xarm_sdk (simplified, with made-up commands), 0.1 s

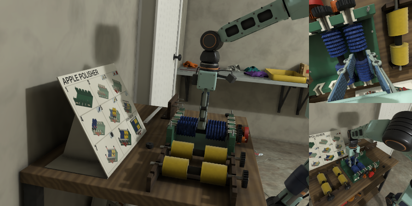R 530 159 101, 1 0 -100, 8 100 0, 34. Base. Camera 571 1194 400, 12 -96 -23, -99 -14 7
arm.set_servo_cartesian([529.5, 159.3, 100.5, -179.9, 0.6, 175.3])
arm.set_gripper_position(209)
base.move(0.0, 0.0, 0.0)

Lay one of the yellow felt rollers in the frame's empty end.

arm.set_servo_cartesian([530.9, 177.6, 128.5, -179.9, 0.6, 175.3])
arm.set_gripper_position(246)
base.move(-0.1, -0.1, 0.0)
